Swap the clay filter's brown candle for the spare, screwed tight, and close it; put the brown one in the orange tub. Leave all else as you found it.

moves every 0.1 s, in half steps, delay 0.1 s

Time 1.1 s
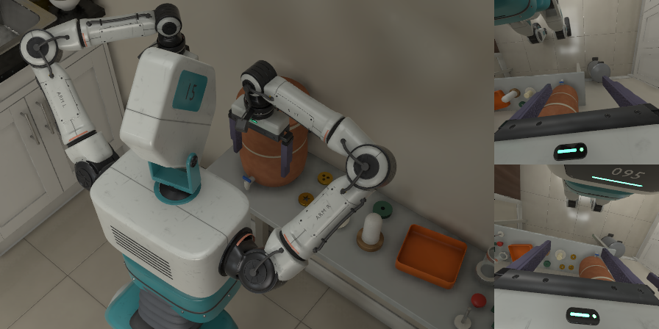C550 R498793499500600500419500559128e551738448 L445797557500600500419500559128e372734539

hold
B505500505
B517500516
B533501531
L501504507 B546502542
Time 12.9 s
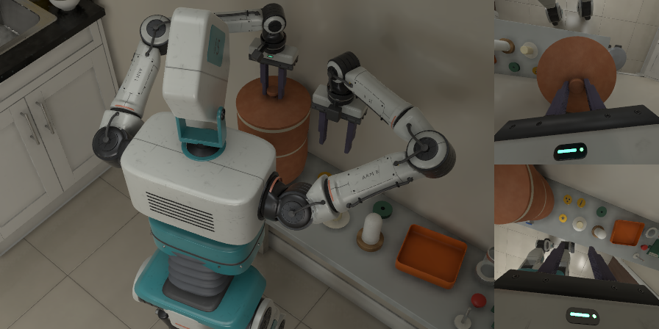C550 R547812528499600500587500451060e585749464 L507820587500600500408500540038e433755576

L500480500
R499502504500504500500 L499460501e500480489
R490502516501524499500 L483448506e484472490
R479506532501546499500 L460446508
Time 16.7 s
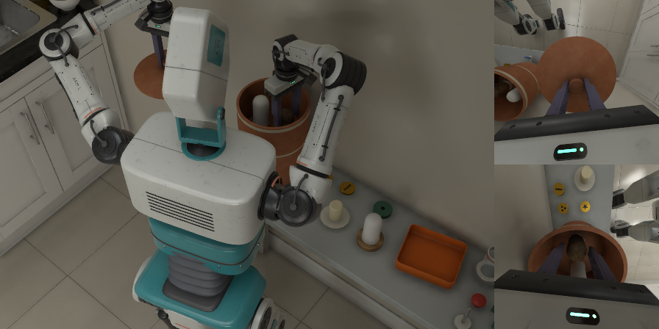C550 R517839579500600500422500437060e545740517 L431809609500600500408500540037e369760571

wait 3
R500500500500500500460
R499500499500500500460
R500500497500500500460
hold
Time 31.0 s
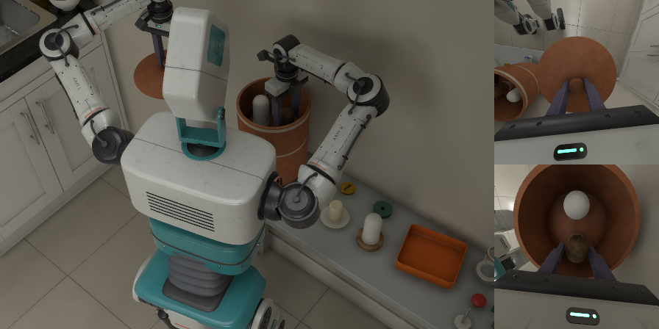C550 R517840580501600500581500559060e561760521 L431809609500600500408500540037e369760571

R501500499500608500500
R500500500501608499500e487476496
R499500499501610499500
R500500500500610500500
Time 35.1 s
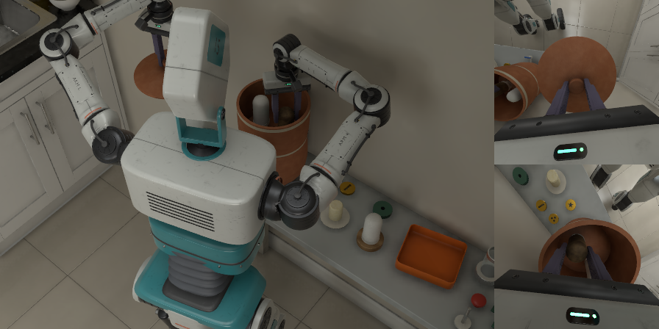C550 R517838580500600500403500474049e565771522 L431809609500600500408500540037e369760571

hold
hold
R500476497
R500450497
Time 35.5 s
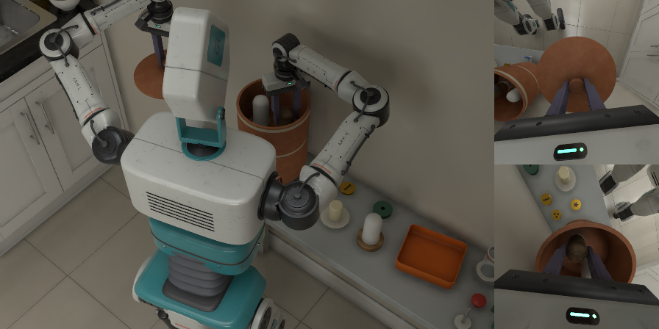C550 R517838580501600500405501470049e565771522 L431809609500600500408500540037e369760571

R500426500
R500408500500500503500
R500398500501502501500
R504398496501506499500
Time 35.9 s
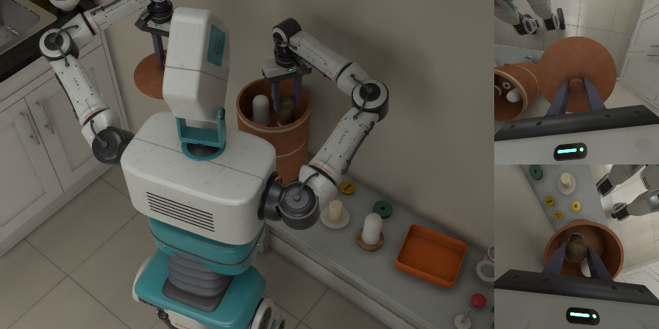C550 R517823580500600500405500470049e563765521 L431809609500600500408500540037e369760571

R523412480503508497500
R545432463507512496500e531464455
R567464448510514493500e557478435
R579490438511516492500e568492424
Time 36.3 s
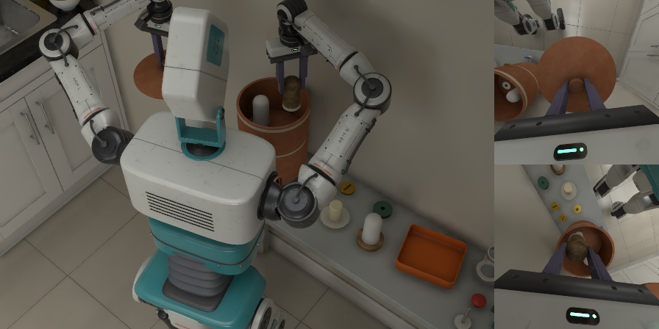C550 R522804576502600503403503476049e565756516 L431809609500600500408500540037e369760571

R582508435511518492500
R581516437511518492500
R577528438511518492500
R574540441513518493500
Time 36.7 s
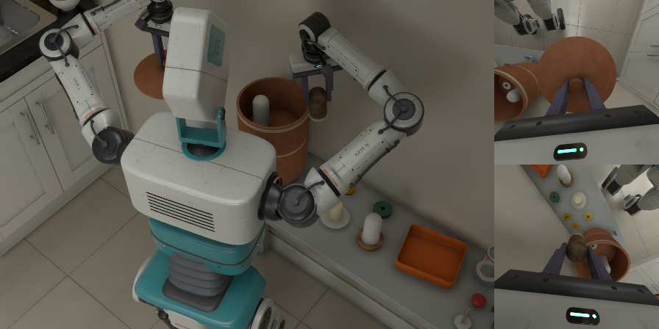C550 R540805562509599512401511490049e580757498 L431809609500600500408500540037e369760571

R572548445513520493500
R570552445514520494500e540538410
R570552445514520494500
R570550445514520494500
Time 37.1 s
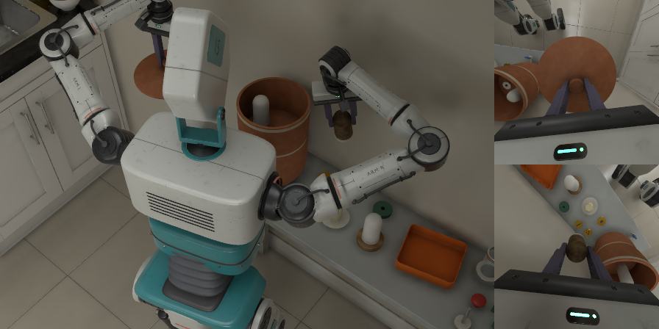C550 R558817548518596522402516508049e593768473 L431809609500600500408500540037e369760571

R570552445516520496500
R571552444516520496500
R571550444516520496500
R570550445517520497500
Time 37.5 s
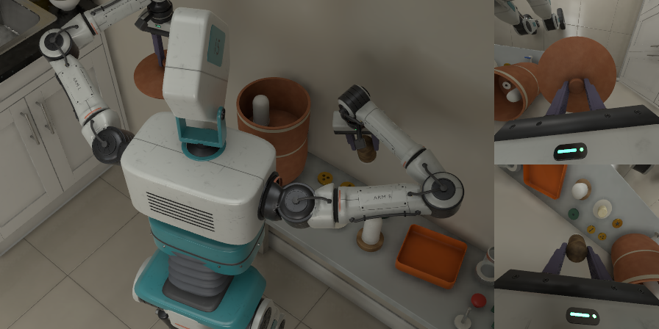C550 R573829536525592531405518525049e595781449 L431809609500600500408500540037e369760571

R570550445518520496500
R571550444518518496500
R570552445517518497500e444550387
R570550445518518499500
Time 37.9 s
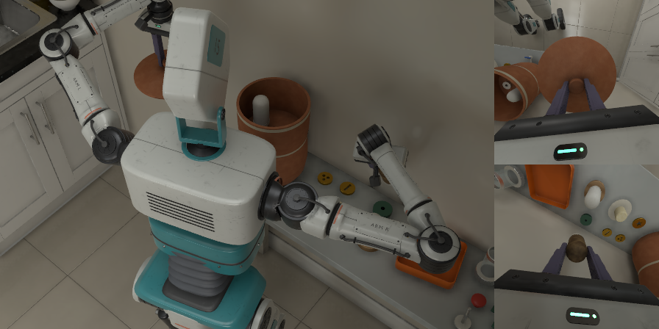C550 R587839525532587538409516539049e588791428 L431809609500600500408500540037e369760571

R570550445518518499500
R570550442518516499500
R571550444518514499500e424524429
R570550445517514497500e431526445
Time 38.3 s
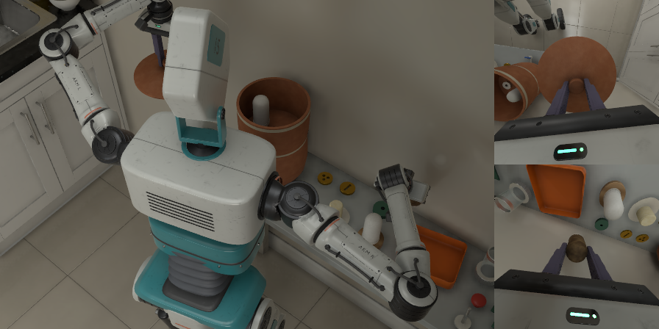C550 R602850513538580546415510552049e572798407 L431809609500600500408500540037e369760571

R567548448517514497500e442516459
R561544451517512497500e459490470
R548534461514510500500e479476482
R533522473510508501500e493474490
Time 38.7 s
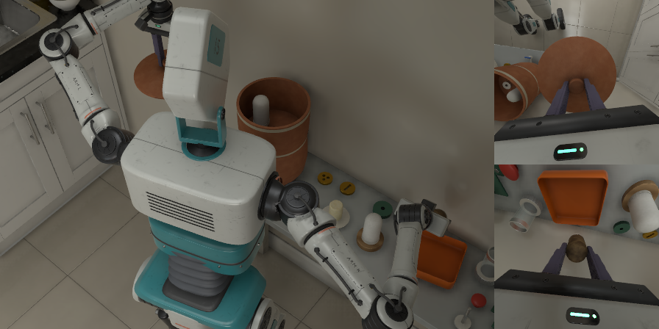C550 R617862502544573552421504561049e560801398 L431809609500600500408500540037e369760571

R517510486506506503500e500484497
Re500498500
hold
R497498500501500499500
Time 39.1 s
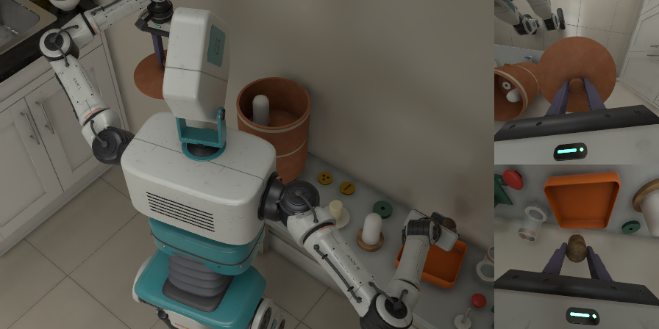C550 R622865498545571554424499565049e559797397 L431809609500600500408500540037e369760571

hold
R500498500
hold
hold
hold
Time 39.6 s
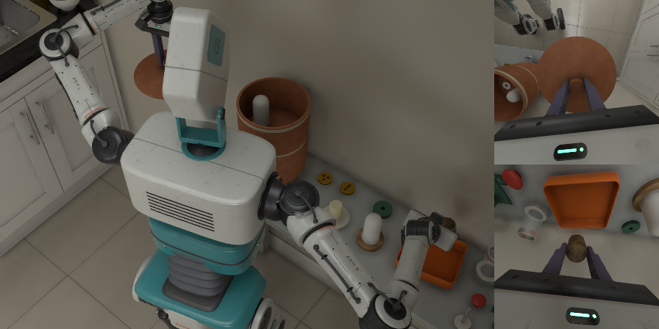C550 R622865498545571554424500565049e558798396 L431809609500600500408500540037e369760571

R501498501
hold
hold
hold
R499520499500500500506
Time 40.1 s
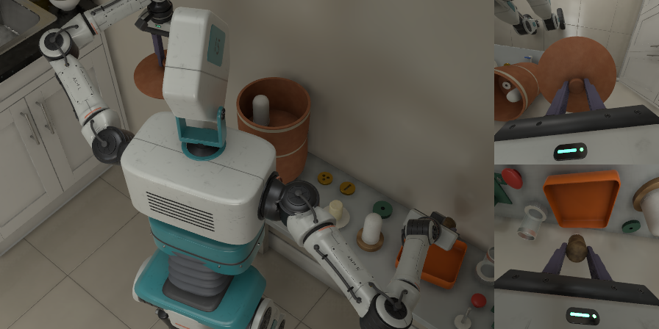C550 R622865498545571554424500565049e559798397 L431809609500600500408500540037e369760571

R499540496
R500556494
R501564496
R500560497
